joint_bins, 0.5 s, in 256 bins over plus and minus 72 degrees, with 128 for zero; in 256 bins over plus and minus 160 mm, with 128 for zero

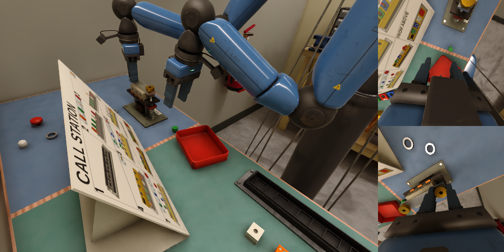R joints -10 33 74 0 -107 166, 616 -123 136, 0 0 -100, 40 -92 0, 29. L joints -21 3 122 0 -111 -17, 441 74 157, 22 -9 -97, -61 -79 -7, 50. Torso joints 800. Base. Camera 404 579 440, -1 -80 -60, -100 -2 5

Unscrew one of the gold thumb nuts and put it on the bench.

128 128 128 128 128 56 0 128 128 128 128 128 128 135 128 128 128 128
